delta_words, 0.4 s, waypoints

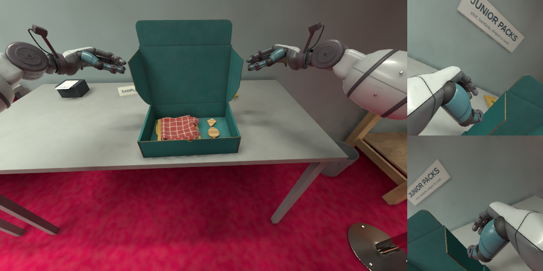R 198 218 674, -90 42 14, 14 -2 99, 41, tips 21 27 153, 30 89 155, 5 89 155. L -329 218 644, 88 41 24, 25 3 -97, 41, tips 21 -27 153, 30 -89 154, 6 -89 155. Base. Head -5 42. Camera 492, 0 67 74, 100 0 0

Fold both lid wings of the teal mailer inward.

R left 3 away 6 ccw 1t500500500i500500500m500499500 L right 3 up 1 away 5 cw 1 open 1t500500500i500500500m500500500 B500500500 E499499
